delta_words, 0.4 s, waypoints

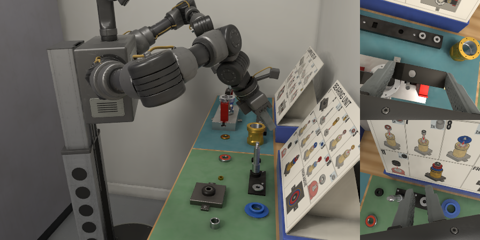R 246 364 847, 53 84 10, 19 0 -98, 19. L 222 394 1398, 49 86 -12, -24 0 -97, 80. Base. Camera 608, -1 37 93, 100 4 0

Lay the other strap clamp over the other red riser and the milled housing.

R right 0 L left 4 down 27 near 1 tipaway 0 close 10 B500500500
